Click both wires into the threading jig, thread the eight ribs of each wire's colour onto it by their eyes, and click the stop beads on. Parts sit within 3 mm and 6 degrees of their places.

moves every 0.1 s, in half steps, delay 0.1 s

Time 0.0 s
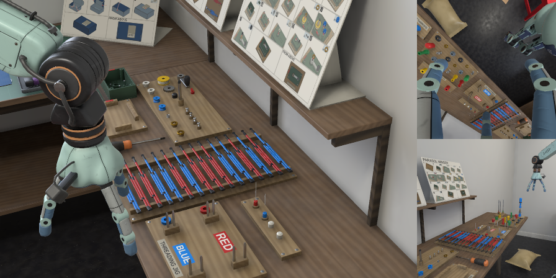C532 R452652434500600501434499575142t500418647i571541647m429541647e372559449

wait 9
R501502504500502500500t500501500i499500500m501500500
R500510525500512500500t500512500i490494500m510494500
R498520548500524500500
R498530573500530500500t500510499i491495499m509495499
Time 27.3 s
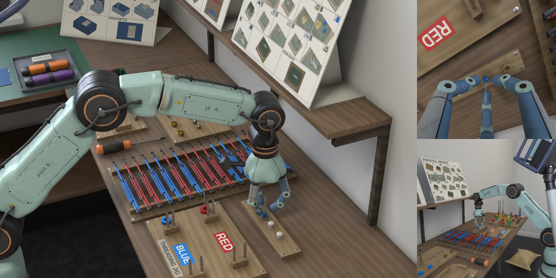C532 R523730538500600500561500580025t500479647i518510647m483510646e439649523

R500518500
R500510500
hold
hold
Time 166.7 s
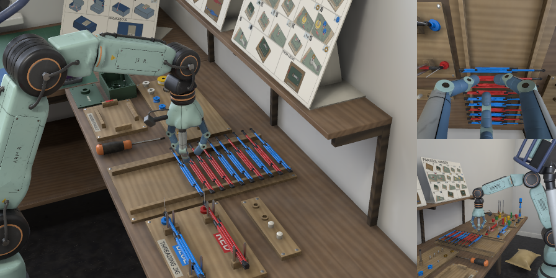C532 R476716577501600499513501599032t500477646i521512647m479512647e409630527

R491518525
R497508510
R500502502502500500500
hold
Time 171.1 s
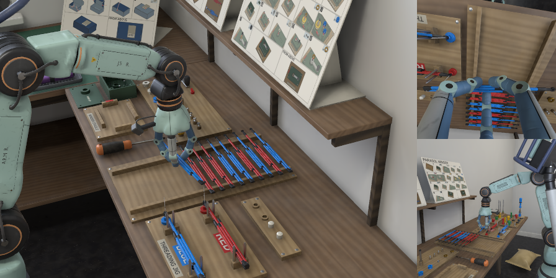C532 R470713563502600501501499600018t500483645i513505645m482510646e400626519

R508500398500508498500
R508500398498508498500m506496497
R508500396498506498500
R508500396498506498500i495500498
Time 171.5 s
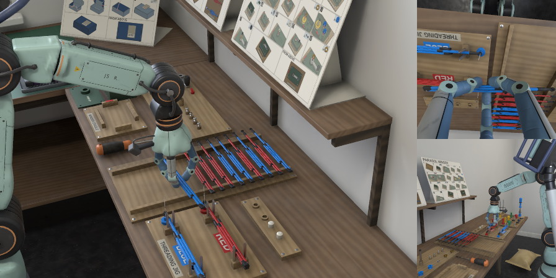C532 R472713541503600502506498600018t500483645i513505645m482510646e392623516

R507504400498508498500
R508510398498508498500
R506516410498508498500
R507518424498506498500
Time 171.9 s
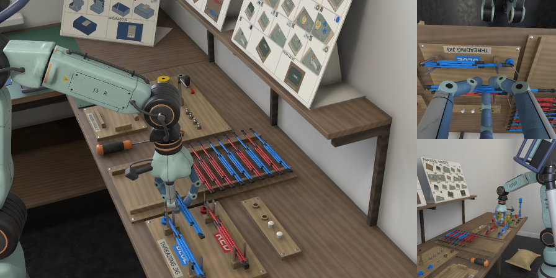C532 R473714520505600503512497599018t500483645i513505645m482510646e388623517

R504516444498504500500
R502512466i496500499
R502506484
hold
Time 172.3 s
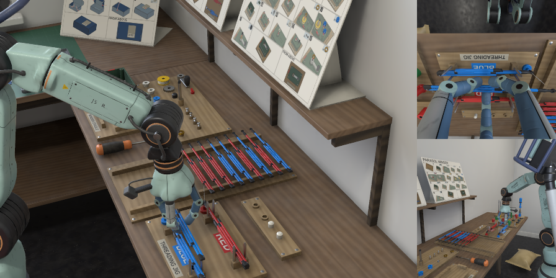C532 R474717509506600502514497599018t500483645i513505645m482510646e390623518

hold
hold
R498504498498500500500
R496506496496500498500
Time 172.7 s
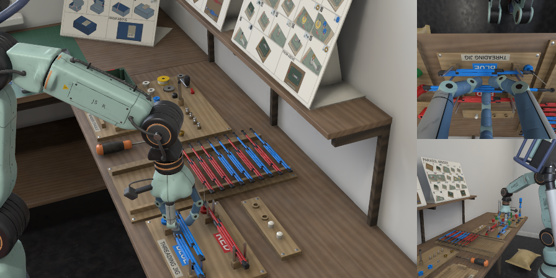C532 R474717509506600502514497599018t500483645i513505645m482510646e391623518

R498506498
R500506500
R500508500
R500508500
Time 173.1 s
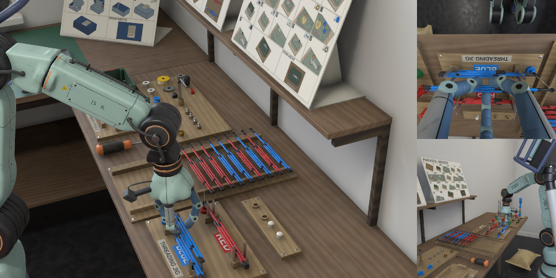C532 R474719508507600500514499599018t500483645i513505645m482510646e390623518

R500510500
R500512500
hold
hold
